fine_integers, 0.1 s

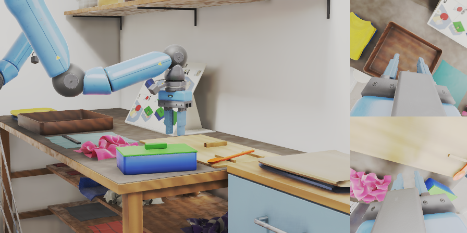R 524 -353 78, 0 0 -100, 38 -93 0, 32. L 479 402 215, 51 14 -85, 26 -97 0, 50. Base. Camera -421 -1776 344, 55 83 -13, 83 -55 -1
52421,-35297,7776,-30798,-5998,57,3230,47949,40248,21495,-29245,-3857,-8411,5046,0,0,0

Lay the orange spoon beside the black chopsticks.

53932,-39534,7743,-31129,-4386,-41,3230,47952,40245,21496,-29242,-3858,-8406,5046,-1,-13,-2
